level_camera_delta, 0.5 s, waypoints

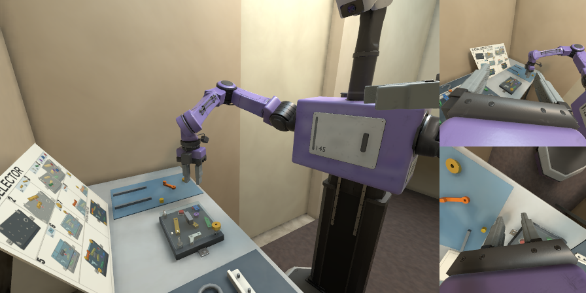R -105 346 688, 0 100 0, 94 0 -33, 37. L 232 27 309, -89 9 45, 45 3 89, 94. Base. Camera 429, -1 31 95, 100 2 0

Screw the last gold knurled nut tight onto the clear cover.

R458500603500386500500 L501500500 B500500500
